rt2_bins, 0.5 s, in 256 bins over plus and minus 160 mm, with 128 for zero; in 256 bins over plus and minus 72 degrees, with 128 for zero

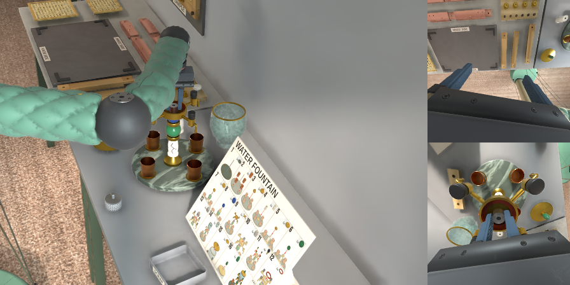R 733 80 231, 0 0 -100, -100 -3 0, 25. L 518 636 477, 0 0 -100, 0 -100 0, 110. Base. Camera 631 -1426 1185, 12 80 -58, 99 -11 5

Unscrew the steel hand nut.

0 128 128 128 128 128 233 255 128 128 128 128 128 128 0 128 128 128
